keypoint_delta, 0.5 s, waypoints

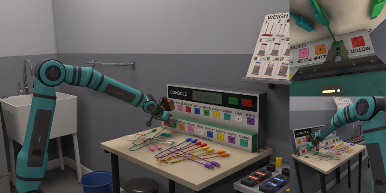R 132 479 1731, 57 67 48, -64 0 77, 15. Camera 531, -1 18 98, 100 4 0

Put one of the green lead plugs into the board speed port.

R504502502491500512509500489
